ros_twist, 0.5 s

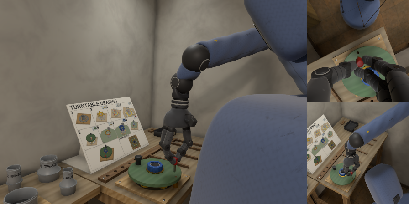R 472 40 120, -2 4 -100, -16 99 4, 1, tips 0 -13 176, 15 18 178, -15 2 175. Base. Camera -158 345 417, 94 -32 -15, -32 -95 4

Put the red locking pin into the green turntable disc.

twist: {linear: {x: -0.018, y: -0.006, z: -0.020}, angular: {x: 0.00, y: 0.00, z: 0.00}}
gripper: {position: 0.000}
thumb: {thumb_x: 0.000, thumb_y: 0.000, thumb_z: 0.000}
index: {index_x: 0.000, index_y: -0.003, index_z: -0.002}
middle: {middle_x: 0.000, middle_y: 0.000, middle_z: 0.000}
cmd_vel: {linear: {x: 0.000, y: 0.000}, angular: {z: 0.000}}
